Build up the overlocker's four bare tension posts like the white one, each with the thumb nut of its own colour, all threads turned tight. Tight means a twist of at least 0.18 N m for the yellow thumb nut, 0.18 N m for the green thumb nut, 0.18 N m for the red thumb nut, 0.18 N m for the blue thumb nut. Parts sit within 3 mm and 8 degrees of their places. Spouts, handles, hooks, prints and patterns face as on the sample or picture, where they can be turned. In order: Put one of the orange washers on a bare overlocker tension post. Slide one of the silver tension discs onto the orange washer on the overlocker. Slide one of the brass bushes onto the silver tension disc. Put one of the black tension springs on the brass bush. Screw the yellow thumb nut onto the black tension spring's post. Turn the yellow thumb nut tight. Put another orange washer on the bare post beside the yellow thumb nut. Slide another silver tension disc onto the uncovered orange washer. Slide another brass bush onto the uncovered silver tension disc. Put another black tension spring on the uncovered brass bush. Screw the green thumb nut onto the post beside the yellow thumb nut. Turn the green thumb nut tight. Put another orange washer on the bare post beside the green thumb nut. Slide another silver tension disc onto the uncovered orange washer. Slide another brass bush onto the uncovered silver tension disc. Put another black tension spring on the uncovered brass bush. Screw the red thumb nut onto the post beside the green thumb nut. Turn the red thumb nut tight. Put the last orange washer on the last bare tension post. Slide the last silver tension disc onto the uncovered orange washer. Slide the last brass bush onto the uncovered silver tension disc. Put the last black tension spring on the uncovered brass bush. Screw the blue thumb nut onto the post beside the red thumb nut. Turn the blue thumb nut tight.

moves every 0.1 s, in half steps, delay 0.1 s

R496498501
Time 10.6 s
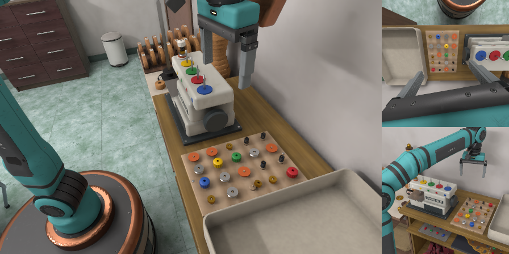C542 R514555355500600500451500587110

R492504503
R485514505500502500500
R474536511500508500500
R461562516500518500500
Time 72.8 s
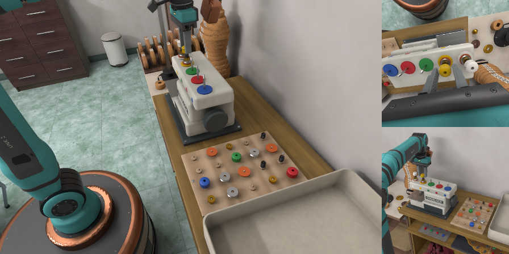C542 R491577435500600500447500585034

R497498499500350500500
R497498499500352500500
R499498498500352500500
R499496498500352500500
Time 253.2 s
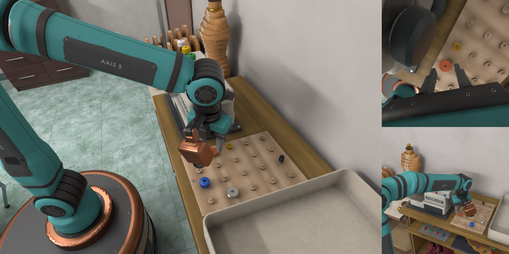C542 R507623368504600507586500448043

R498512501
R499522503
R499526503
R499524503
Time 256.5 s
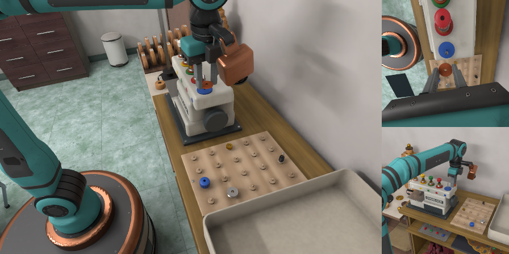C542 R505576385496600507589500545032

R492488548503480501500
R494504530
R495506517500496500500
hold
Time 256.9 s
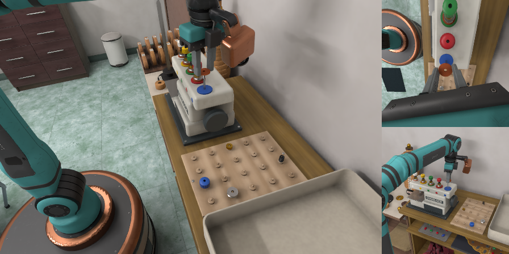C542 R504574392495600507583500555032

R498500501
hold
hold
hold
hold
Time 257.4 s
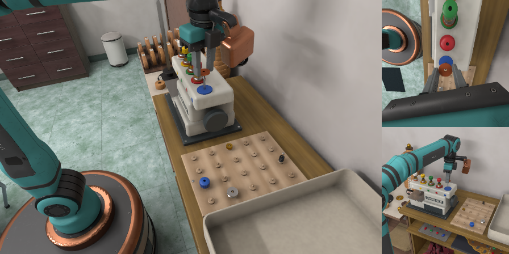C542 R504574392495600507583500555032

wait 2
R497502499
R497506499
R497510499
R498514501
R498522501
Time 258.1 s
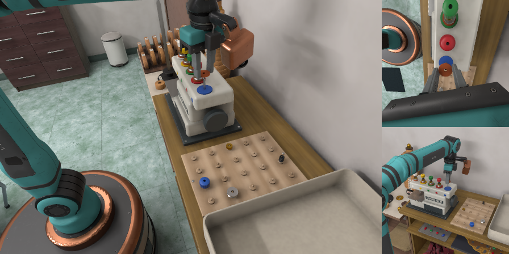C542 R504576392495600507583500555032

R498532501
R497544499
R497552499
R497546499
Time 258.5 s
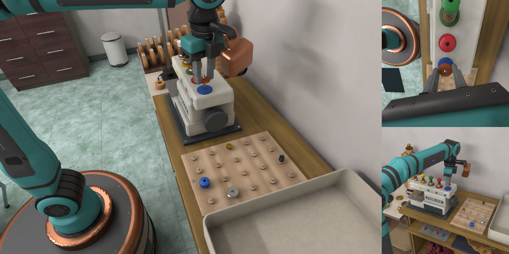C542 R504582392495600507583500556032

R498534501
R498518501
R498508501500500500510
R498502501500500500509
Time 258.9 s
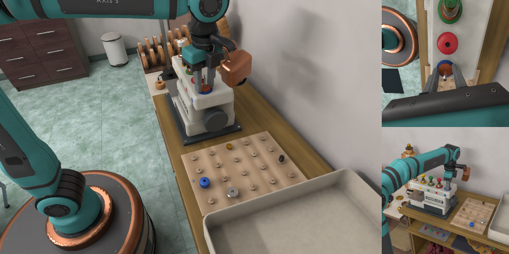C542 R504587392495600507583500555040

hold
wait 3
R497486499
R497472499
R497446499
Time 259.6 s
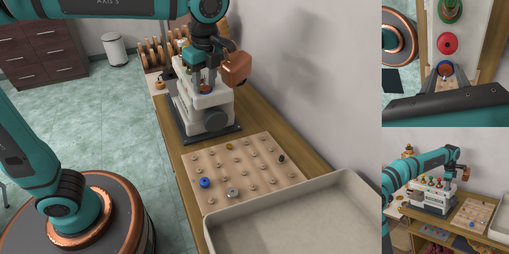C542 R504586392495600507583500555041

R497426497
R501428485500498500500
R505446466499492498496
R513478436501476497500
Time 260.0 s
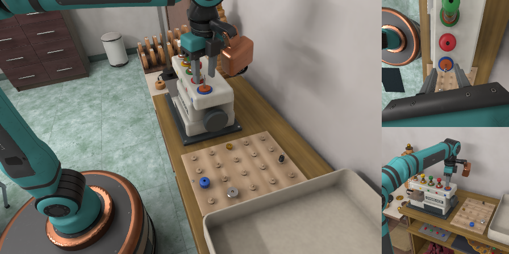C542 R504576391495600507583500556041

R519506410501458496500
R522532390500440494500
R524550383499428492500
R524562383497422492500
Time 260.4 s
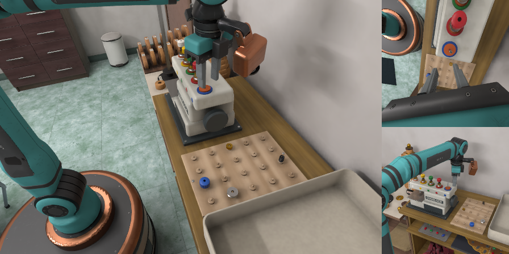C542 R508578377496600506567498574037

R522570386497420492500
R522578390498418494500
R521582393498418494500
R520590397496418495500
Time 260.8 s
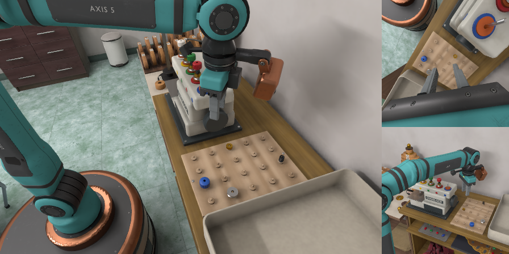C542 R512589359497600504529497596037

R520594401495420493500
R517598407495420493500
R517600411496420495500
R515600422497428497500
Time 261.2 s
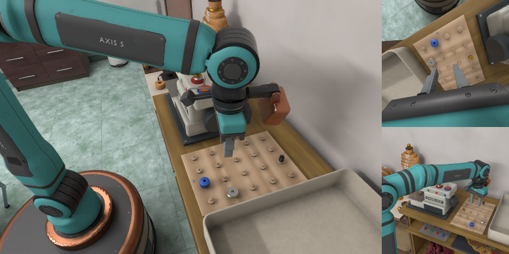C542 R516605343499600502484498599037

R510596435497440497500
R507580455497460497500
R503558473497478499500
R500532489
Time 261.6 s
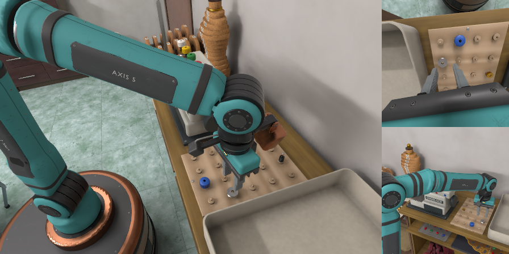C542 R518620333500600500454500589037

hold
hold
hold
hold
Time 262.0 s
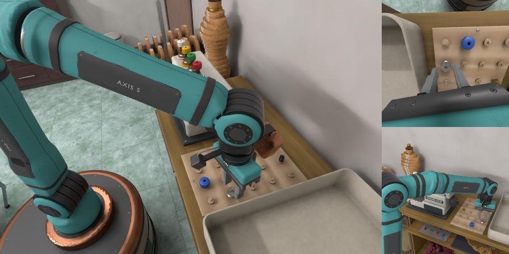C542 R518623332500600500452500588037

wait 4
R497500503
R497506503
R497516503
R499524503
R498524501
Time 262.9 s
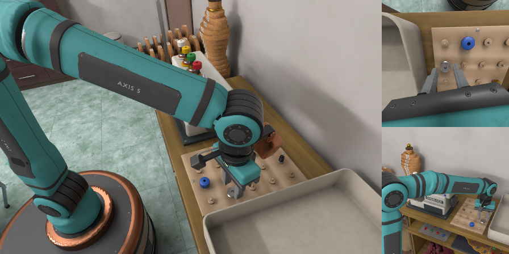C542 R518625332500600500452500588037

R498518501
R498510501
hold
hold
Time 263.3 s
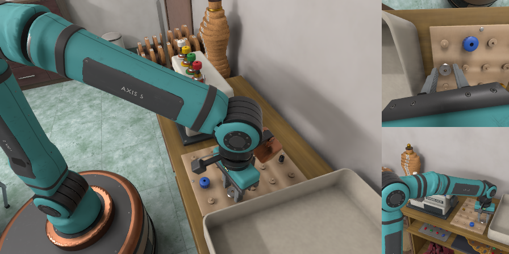C542 R518628332500600500452500588037

R498498501500500500463
hold
hold
hold
